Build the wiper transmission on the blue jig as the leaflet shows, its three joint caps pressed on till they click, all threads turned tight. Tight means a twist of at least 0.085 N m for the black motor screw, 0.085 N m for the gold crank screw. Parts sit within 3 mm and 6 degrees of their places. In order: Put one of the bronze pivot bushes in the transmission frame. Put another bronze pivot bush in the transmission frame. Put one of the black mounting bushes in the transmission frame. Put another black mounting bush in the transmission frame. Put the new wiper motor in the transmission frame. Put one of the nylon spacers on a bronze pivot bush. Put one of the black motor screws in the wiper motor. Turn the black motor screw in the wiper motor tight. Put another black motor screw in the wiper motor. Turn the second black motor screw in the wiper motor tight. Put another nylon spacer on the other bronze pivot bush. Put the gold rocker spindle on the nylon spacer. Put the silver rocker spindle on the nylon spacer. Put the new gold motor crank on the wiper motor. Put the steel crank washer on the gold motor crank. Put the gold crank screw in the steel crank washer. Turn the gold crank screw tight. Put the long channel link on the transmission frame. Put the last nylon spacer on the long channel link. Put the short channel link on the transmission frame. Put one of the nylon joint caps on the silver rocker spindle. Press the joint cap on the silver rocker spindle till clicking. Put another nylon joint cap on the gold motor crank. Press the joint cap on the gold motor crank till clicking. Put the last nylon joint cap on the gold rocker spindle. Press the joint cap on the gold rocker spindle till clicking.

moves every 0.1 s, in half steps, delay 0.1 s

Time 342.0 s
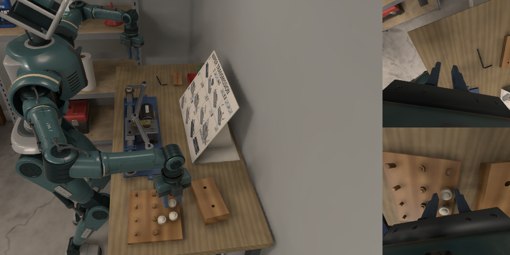C540 R493723419500600501590499543038e421657399 L435706628500600500593500463027e366657658

hold
R499498502498500499461
hold
R500500500
hold
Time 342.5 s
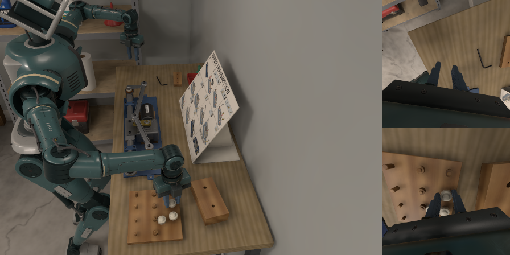C540 R493723419501600500590499544027e421657399 L435706628500600500593500463027e366657658

hold
hold
R500480500
R501460503
R499444521
R494440543502498501500e508480505
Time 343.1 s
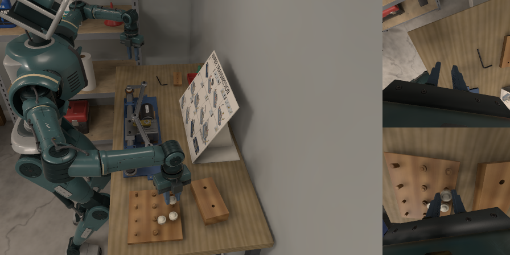C540 R493718420501600500590499543026e420656399 L435706628500600500593500463027e366657658

R491442572e514480508
R486452590e522484514
R483464600e529486518
R482470604500498500500e531482522
R479476605
